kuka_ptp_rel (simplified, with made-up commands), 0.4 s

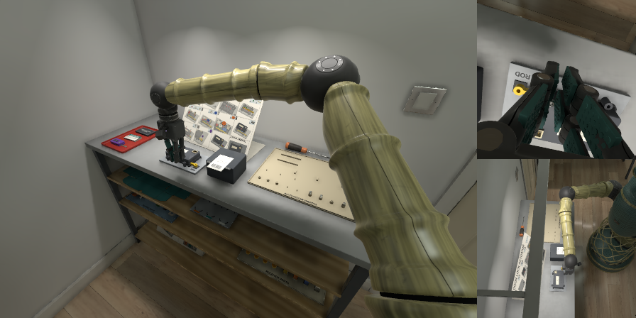R joints 117 10 66 78 -60 -79 -82, 812 104 76, 0 -1 -100, 63 78 -1, 8. Torso joints 481. Base. Camera 138 -16 489, 82 -14 -55, -17 -98 0

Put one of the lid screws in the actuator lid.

PTP_REL {A1 -0.42, A2 -0.16, A3 -0.37, A4 -0.20, A5 -0.16, A6 0.49, A7 -0.14}
GRIP(0.0)
